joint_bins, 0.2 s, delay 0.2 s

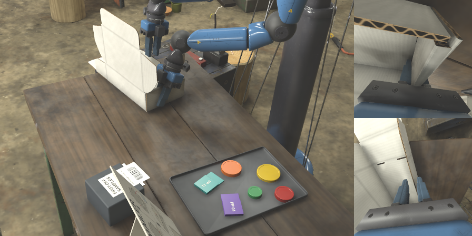R joints -13 1 98 4 -90 -95, 461 -112 95, 13 10 -99, -94 -30 -16, 24. L joints -25 2 80 -20 -65 53, 494 103 22, 40 16 -90, -38 93 0, 13. Torso joints 804. Base. Camera 826 1276 904, -25 -75 -62, -95 30 3

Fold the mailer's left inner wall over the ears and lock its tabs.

143 108 145 156 138 166 27 153 126 131 150 138 69 12 128 128 128 128
